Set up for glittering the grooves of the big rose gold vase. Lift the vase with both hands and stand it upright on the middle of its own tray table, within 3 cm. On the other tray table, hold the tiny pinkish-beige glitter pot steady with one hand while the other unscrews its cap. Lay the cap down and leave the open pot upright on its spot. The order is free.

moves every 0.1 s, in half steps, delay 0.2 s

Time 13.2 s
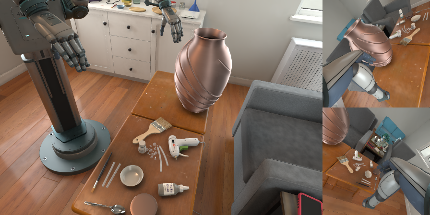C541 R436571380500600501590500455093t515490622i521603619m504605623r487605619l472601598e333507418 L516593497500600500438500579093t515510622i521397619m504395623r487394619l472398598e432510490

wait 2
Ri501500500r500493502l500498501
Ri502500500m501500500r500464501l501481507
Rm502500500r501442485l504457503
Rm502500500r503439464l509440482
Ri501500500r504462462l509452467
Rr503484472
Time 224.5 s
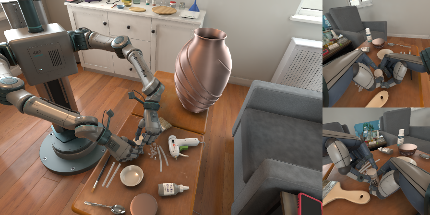C541 R485661369559568543558500419012t515526622i515569623m506536587r491531578l482533570e362616398 L486651369456587477453500588010t515473622i515431623m506464587r492469578l482468570e458603479

Rt501512496i502487497m500498496r500499496l502500496 Lt503471487i505530489m500502496r500501496l501501497
Rt501512497m500498496r500499496l501499496 Lt505461479i507540482
Rt501510497i502489498m500499496r500499496l501499496 Lt504469484i506532487m500502496r500501496l502501496
Rt501512497i502488498m500499496r500499496l500499496 Lt503477491i504523493m500502496r500501496l502500496
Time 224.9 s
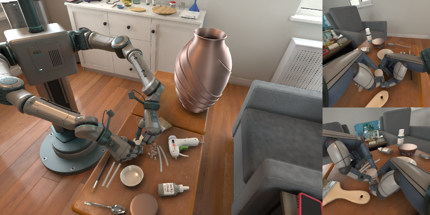C541 R485661369559568543558500419008t515527622i515566623m506534581r492530574l483531565e362616398 L486651369456587477453500588005t515470622i515436622m506465584r491469577l482468569e458603479

R500500500500506500500t501516495i502485497m500499496r500499496 L500498500500494500500t502486495i502514497m500501496r500501496l502500496
R500498500500514498500t501514496m501499496r500499496l500500497 L498500500500488500500t501495498i501504499m501501496r500501496l501501496
R498498502500522498500t500510497i501490498m501499496r500499496 L498498502500480500500t501498499i500503499m501501496r500501496l500501496
R498498502500528500500t501507498i501493499r500500496l501501498e519424521 L498500502500476500500t500502500i499497500r500501496l500500498
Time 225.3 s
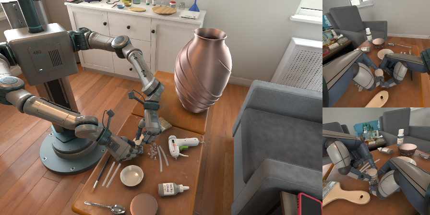C541 R485661369560568542557500418008t515527622i516566623m506532577r492529570l483530560e362615398 L487652369456587476451500587003t515470621i516435623m506467579r492470572l484469563e458602480

R499496504500530500500t501505499i501495499m500501498l501501500 L498500502500474500500m500499501r500499499l500499503
R498496502500528500500t501503500i500497500m499501500r500501499l500500502e535434550 L498500502500476500500t501496499i500503499m499498504r500499503l500499506
R498496502500530502500t500502500m499502503r500501501l500500505 L498500500500476500500t501488497i501511498r500499502l500499505
R499502504502532500500t500502500i500498500m500501505r500501503l500500506e516484525 L498500500500474500500t502479493i503521495m499500500r500500498l500500501e485458499
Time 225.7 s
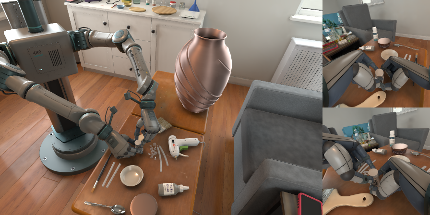C541 R485661369567568530540500408008t515527622i515567623m507532573r492528566l484531557e366600403 L486651369461587469438500578007t515473621i515433623m507468576r492471569l483469560e459595483

R501502506500528500500m500501506r500501504l500501506 L498500500500476500500t503479492i504521494m500501496r500501496l501500497
R501502504500524500500t500501500i500498500m500501506r499501504l500501505e505506505 L498500500500482500500i503520495r500501496l501500496
R501502504500514500500i500499500m500501505r499501503l500501505 L500500498500490500500t503482494i502518495m501501496r500501496l501500496
Rm500501504r500500502 L500500500500496500500t503489497i500511497m501501496r500501496l501500497
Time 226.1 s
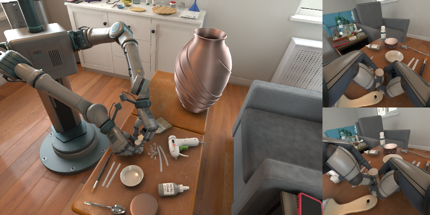C541 R485661369572568515520500402010t515525622i515568623m507533577r492529570l483531562e370595409 L486651369467586462425500566003t514470621i516436622m506467578r492470570l483469563e456587483

R500500502500502500500r500500501l500500503 L500500500t502492498i501508498m500501496r500500496l500500497
Rm500501502r500500501 Lt502498500i500501500m500500496r500500496
Rl500500502 Lm500499501r499499500l500500503
Lt501494498i501505499m500499503l500500502
